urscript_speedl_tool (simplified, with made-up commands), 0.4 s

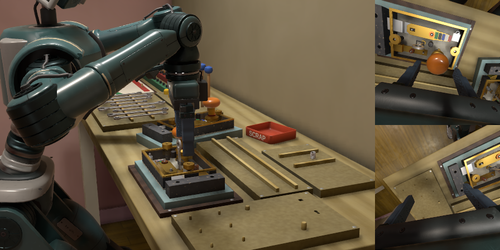R -16 311 991, 0 100 1, -12 -1 99, 110. L -19 346 1238, 0 100 0, -31 0 95, 72. Base. Camera 460, -1 27 96, 100 3 0

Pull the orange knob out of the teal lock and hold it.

right: speedl(in_tool([0.000, 0.000, 0.000, 0.00, 0.00, 0.00]), a=5)
right: rq_move(0)
left: speedl(in_tool([0.002, 0.000, 0.064, 0.00, 0.00, -0.01]), a=5)
left: rq_move(88)
set_base([0.000, 0.000, 0.000])
